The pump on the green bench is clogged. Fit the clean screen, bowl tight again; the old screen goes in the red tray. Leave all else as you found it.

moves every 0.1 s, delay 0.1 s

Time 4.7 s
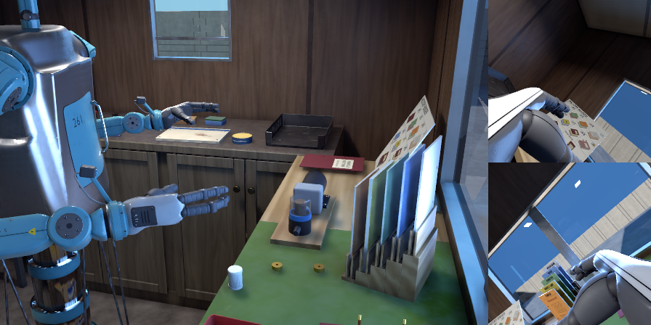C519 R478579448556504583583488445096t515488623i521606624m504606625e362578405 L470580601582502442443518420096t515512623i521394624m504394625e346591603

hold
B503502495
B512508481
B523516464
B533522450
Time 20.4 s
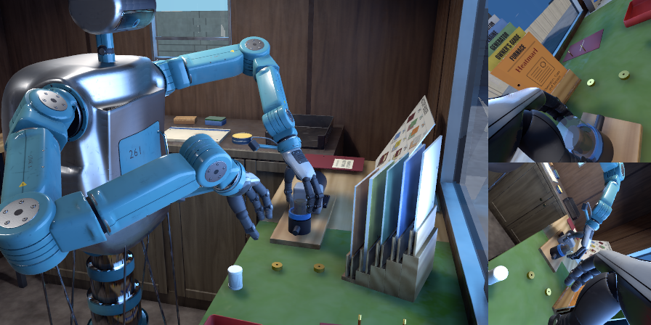C519 R506601459537593504530485594050t515515624i521579625m504580625e422576404 L535623532499600501451499587065t515493624i521413626m504413626e509536612

L504499499499521500500e500494494
L503500500500518500500e501514505
L501500500500520500500
L500500501500526500500
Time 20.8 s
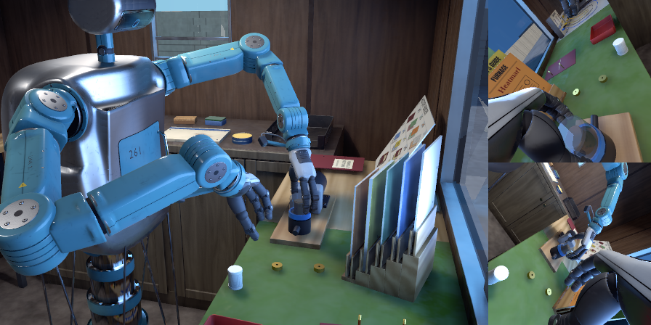C519 R506601459537593504530485594050t515515624i521579625m504580625e422576404 L537623532500600500478500598065t515493624i521413626m504413626e509539613

L499501501500533500500
L500500500500536500500
L500500500500537500500
L500500500500538500500
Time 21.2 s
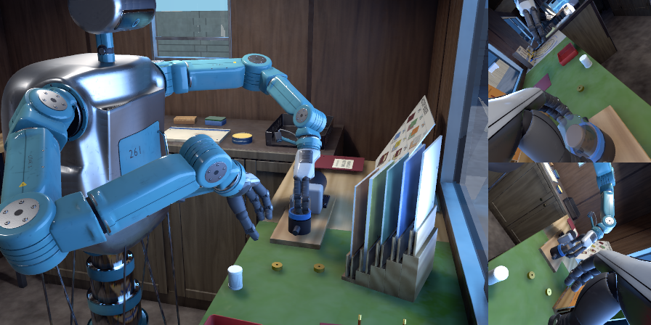C519 R506601459537593504530485594050t515515624i521579625m504580625e422576404 L537623532500600500521500598065t515493624i521413626m504413626e510550613

L499501499500540500500
L500501499500546500500e509508457
L500500500500552500500
L500499500501554499500
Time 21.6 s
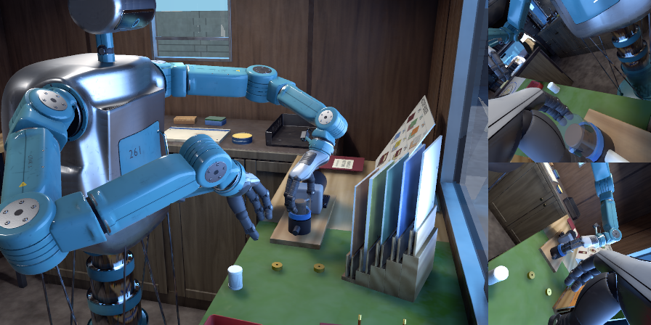C519 R506601459537593503530485594050t515515624i521579625m504580625e422576404 L536623532499600499581501558065t515493624i521413626m504413626e514558594

L500500500501554499500e500500440
L500500500501554499500
L501500500501553499500t500497500i500501500m500503500
L501500500502546499500t500491500i500507500m500509500e492497463
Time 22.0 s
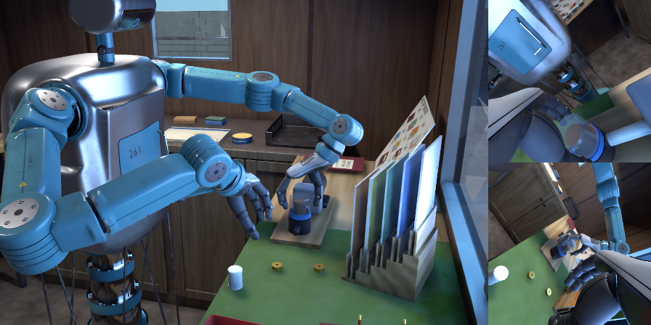C519 R506601459537593503530485594050t515515624i521579625m504580625e422576404 L536623532499600498599501484064t515493625i521413626m504413626e512559571

L501500500502535499500t500489500i500510500m500512500
L501499501501519499500t500489500i500510500m500513500
L501500501501507499500t500499500i500500499m500501499
Lt500491499i500506499m500503498
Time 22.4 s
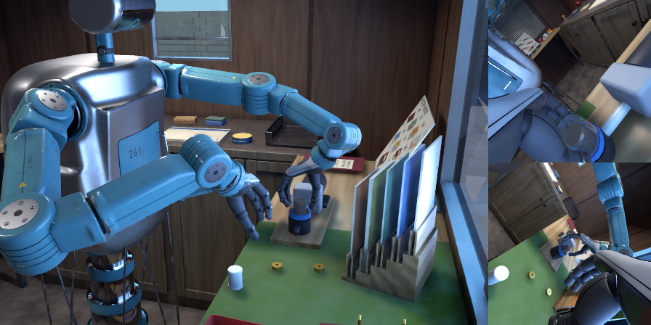C519 R506601459537593504530485594050t515515624i521579625m504580625e422576404 L536623532499600499588501453049t515485625i521420626m504423627e511558566

Lt501479496i500513498m500506497
L501500501500496499500t502473493i500518497m501510497
L501500501500485499500
L501500501500472500500t503472493i499521496m501513497
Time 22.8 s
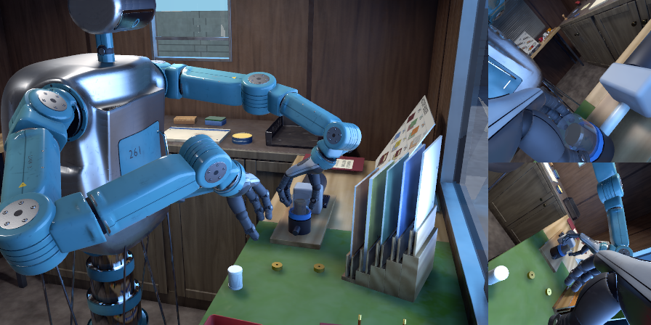C519 R506601459537593504530485594050t515515624i521579625m504580625e422576404 L536623532500600500592500460047t514483624i522420625m504422625e511558567

L501500501500459500500e506499528
L500500501500450499500
L500500501500446500500
L500500501500445500500e502495558
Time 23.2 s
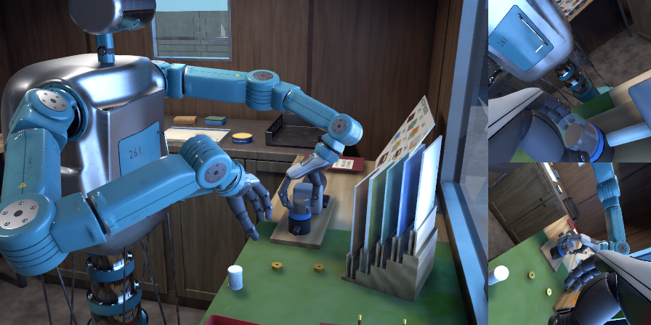C519 R506601459537593504530484594050t515515624i521579625m504580625e422577404 L536623532500600500597500526046t514483624i521421625m504423625e514558583

L500500500500445500500
L500500500499446500500e493491557
L500500500499451500500
L499500500499457501500
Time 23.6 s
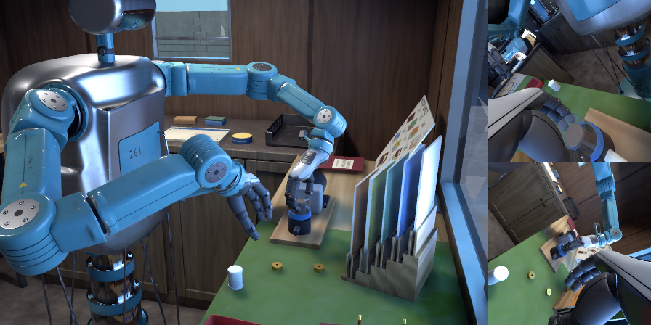C519 R506601459537593504530485594050t515515624i521579625m504580625e422577404 L537623532500600501552499585046t515484624i521421625m504423625e512554605

L499500500499461500500e491485529
L499500499499463500500
L499500499499464500500e495472510
L499500499499467500500t504470493i499518497m500510498
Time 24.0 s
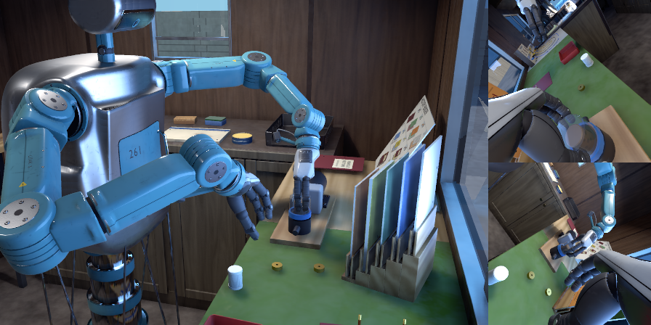C519 R506601459537593504530485594050t515515624i521579625m504580625e422576404 L536623532500600501506499600046t515484624i521422625m504424625e510549613

L499500499500474500500
L499500498500480500500
L500500498500484500500e500469479
L499500499500485500500e499478485
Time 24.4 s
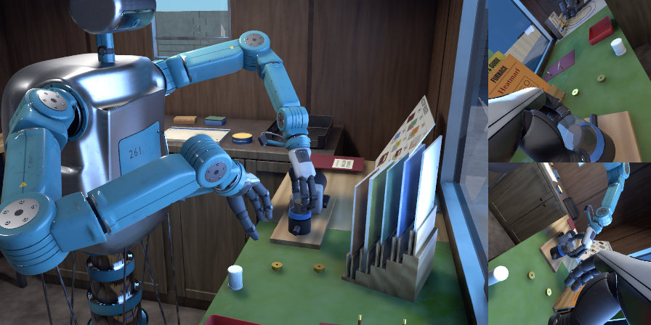C519 R506601459537593504530485594050t515515624i521579625m504580625e422576404 L536623532500600500467500595046t514485624i521422625m504424625e509531609

L498501499500482501500
L498501498500475501500
L499501498500466500500
L500500498500456499500t508470493i499517497
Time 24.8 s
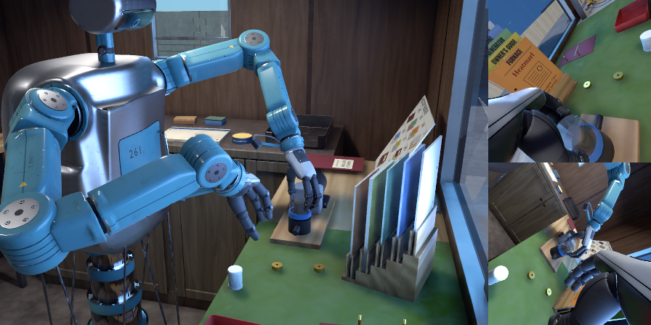C519 R507601459537593504530485594050t515515624i521579625m504580625e422576404 L536623533499600500442499581046t513484624i521422625m503424625e509534611

L500500498500449499500
L500500498500446499500
L500500497500446499500e512511459
L501500497500446499500t506469492
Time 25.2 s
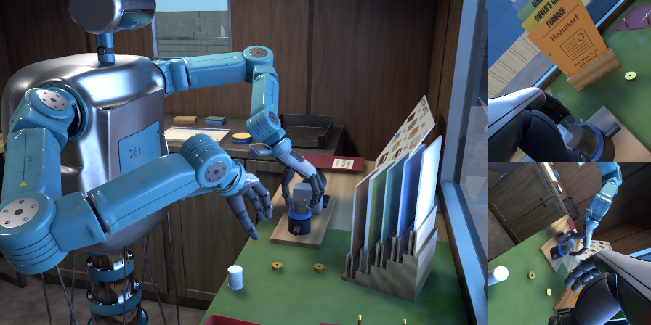C519 R506601459537593503530485594050t515515624i521579625m504580625e422576404 L536623533499600500401499512046t515485624i520422625m503424625e513545603

L501500497500446500500e508510452
L501500497501445500500e505507451
L502499497501445500500
L502499497501446500500e499513460
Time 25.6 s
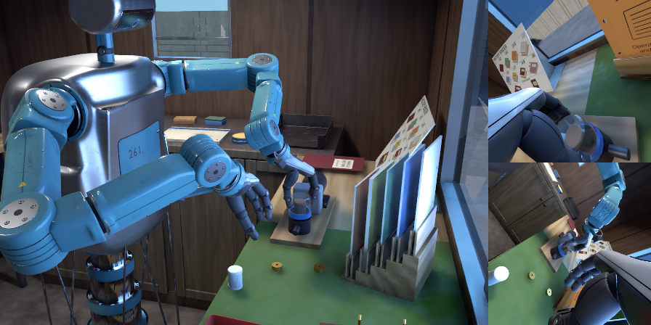C519 R506601459537593503530485594050t515515624i521579625m504580625e422576404 L536623533499600499416499445046t515484624i520422625m503424625e514548589

L502500498501446500500e497509462
L502500498501446499500e496506465
L502500498500449499500t504477495i500514498m501508498e496506472
L502499498500463500500t501492499i500505499m500503499
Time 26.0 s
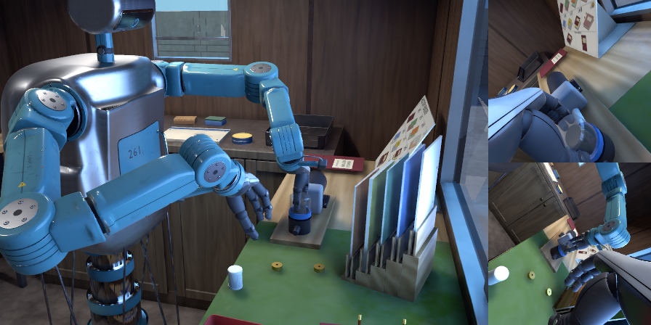C519 R506601459537593504530485594050t515515624i521579625m504580625e422577404 L536623532500600500488500401046t515484624i520421625m503423626e513553572

L502500499500477500500t500501500i500501500m500501500e497502488
L500501498500485501500t501502500i500499500m500499500e496486485
L500500499500487501500t502502500i500499500e494470478
L502499499500487500500t501502500i500498500m500498500e492470477
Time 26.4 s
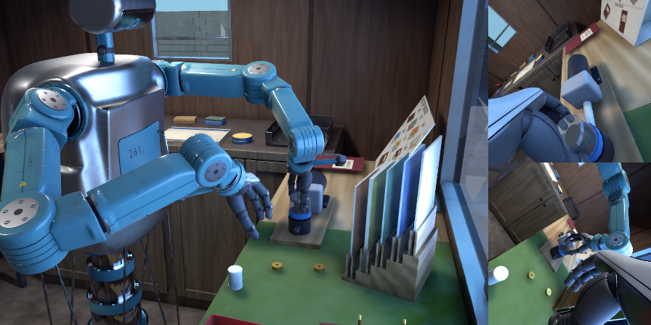C519 R506601459537593503530485594050t515515624i521579625m504580625e422576404 L536623532500600500513500401051t514486624i520419625m503421626e512551568

L502498499500491500500t501506500i500495500m500495500
Lt501508500i500491500m501492500
L500500500500500500500t501506500m501492499
Lt500502500i500498500m501497499
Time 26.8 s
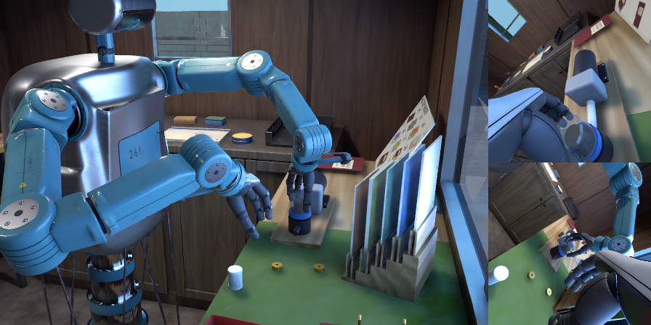C519 R506601459537593504530485594050t515515624i521579625m504580625e422576404 L536623532500600500523500403066t515493624i521411626m504413626e510544562

L500500500500502500500i500503500
L500500501500511500500m500502500
L500500501500522500500e502494508
L499500500500536500500e504494516
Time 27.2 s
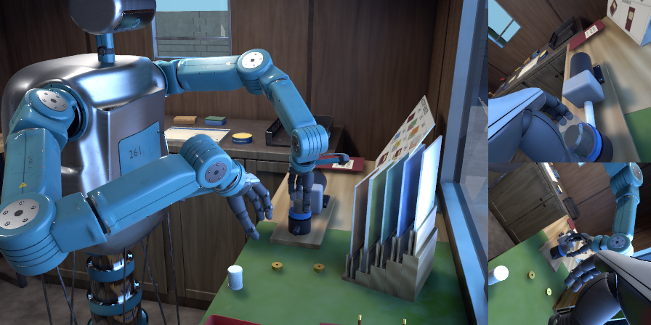C519 R507601459537593504530485594050t515515624i521579625m504580625e422576404 L536623532500600500512500401065t515493624i521413625m504413625e510543562

L500500500500546500500e506496524
L500500500500552500500e507499532
L500500500500554500500e506497534
L500499499500554500500
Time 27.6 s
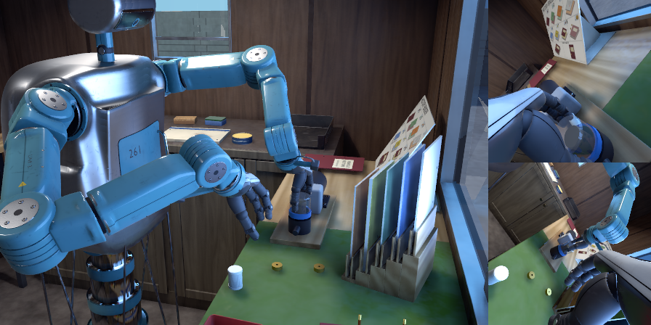C519 R506601459537593504530485594050t515515624i521579625m504580625e422576404 L536623532500600500446500416064t515493624i521414625m504414625e512541572

L500499499500554500500
L500500500500554500500
L500501501500554500500e498498549
L500501501500553501500e496508554
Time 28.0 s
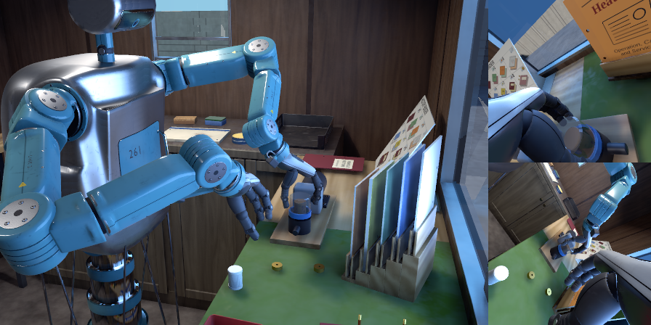C519 R506601459537593504530484594050t515515624i521579625m504580625e422576404 L536622532500600500400500490064t515493624i521414625m504414625e513537592

L500501501500553501500e492510556
L501500501499554500500e489511549
L500500501499553500500
L500501501500546501500e492499522
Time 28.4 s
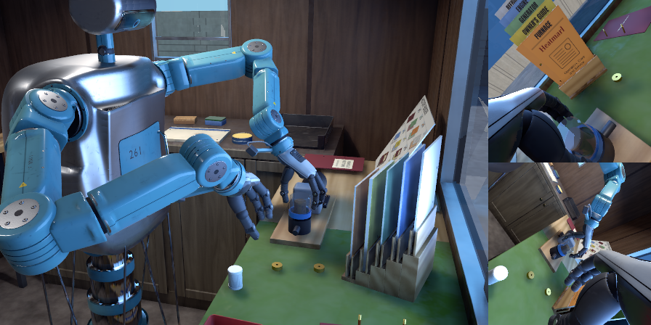C519 R506601459537593504530485594050t515515624i521579625m504580625e422576404 L536623532500600501417499556064t515493624i521414625m504414625e511540609

L502500500499540501500
L502500500499532501500
L503499500499524500500
L503499500500520499500e500502500
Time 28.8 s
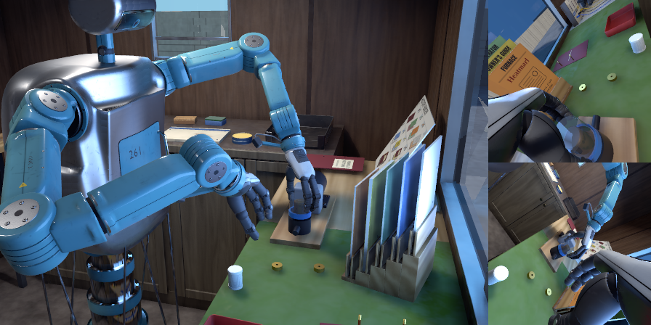C519 R506601459537593504530485594050t515515624i521579625m504580625e422577404 L536623532499600500459499591064t515493624i521414626m504414625e509536612

L501500500500520499500
L500501501500525500500e500539515
L500501501500532500500
L500501501500536500500
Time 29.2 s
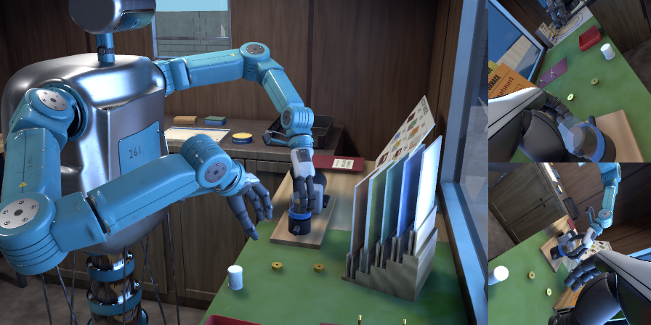C519 R506601459537593504530485594050t515515624i521579625m504580625e422576404 L536623532500600500491500600064t515493624i521414625m504414625e509543615

L499500499500537500500
L499500499500537500500e508515477
L500500500500539500500
L501500500500544500500
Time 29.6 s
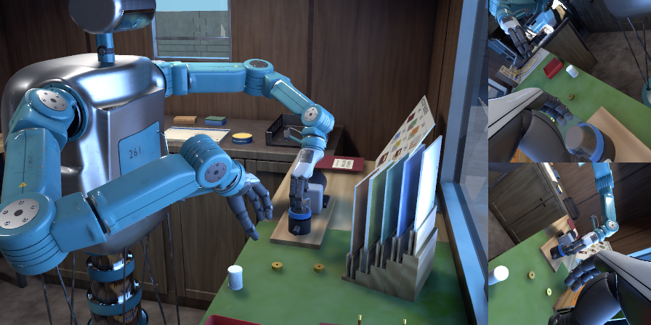C519 R506601459537593504530485594050t515515624i521579625m504580625e422576404 L536623532500600500544500590064t515493624i521414625m504414625e511554610

L500501500501550500500e509507449
L500501499501554499500
L500500499501555499500
L500500500501554500500e497499441
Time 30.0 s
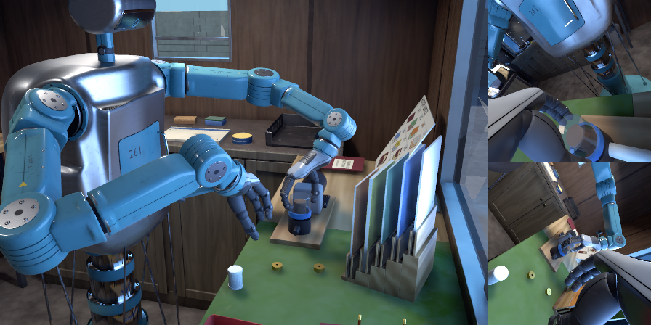C519 R506601459537593503530485594050t515515624i521579625m504580625e422576404 L536623532500600499596501528064t515493624i521414626m504414625e514559584

L501500501501553499500t500498500i501501500m500502500
L501499500501548498500t500492500i501507500m500507500
L501500500502539499500t500488500i500511500m500512500
L501500501502524499500t500488500i500512500m500512500
